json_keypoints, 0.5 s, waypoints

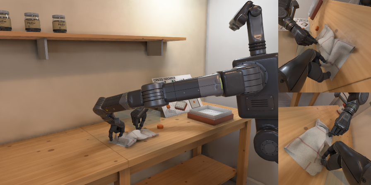R 629 98 719, 12 -2 -99, 20 98 0, 0, tips 15 40 123, 17 54 124, 6 45 63, -10 43 56, -22 42 51. L 657 271 716, 30 -3 -95, 20 98 3, 22, tips 15 -21 125, 15 -72 125, 7 -43 74, -10 -40 66, -21 -39 59. Base. Camera -83 1072 1156, 58 -80 -18, -81 -58 -2
{"right": {"points": [614.6, 100.4, 837.7, 627.4, 87.8, 718.6, 631.3, 107.4, 718.6], "thumb": [15.1, 40.4, 123.1], "index": [16.6, 54.1, 124.0], "middle": [6.4, 45.2, 62.7], "ring": [-10.4, 43.2, 55.8], "little": [-21.9, 41.8, 51.2]}, "left": {"points": [621.5, 275.1, 831.0, 661.2, 291.7, 717.0, 653.0, 250.9, 715.8], "thumb": [15.4, -21.3, 124.6], "index": [15.1, -72.5, 125.3], "middle": [6.5, -43.5, 73.7], "ring": [-9.7, -39.8, 65.7], "little": [-21.4, -38.7, 59.1]}, "base": [0.0, 0.0, 0.000]}

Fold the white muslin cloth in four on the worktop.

{"right": {"points": [614.6, 100.5, 837.7, 627.4, 87.9, 718.6, 631.3, 107.5, 718.6], "thumb": [15.7, 47.2, 120.8], "index": [17.5, 48.1, 121.7], "middle": [6.3, 44.4, 63.4], "ring": [-10.7, 43.5, 55.5], "little": [-21.4, 41.7, 51.2]}, "left": {"points": [623.2, 282.7, 830.3, 662.0, 295.6, 715.6, 653.9, 255.0, 715.8], "thumb": [15.6, -20.9, 124.4], "index": [14.9, -72.6, 124.8], "middle": [6.5, -43.5, 73.8], "ring": [-9.7, -40.0, 65.1], "little": [-21.2, -38.7, 59.1]}, "base": [0.1, 0.1, 0.000]}
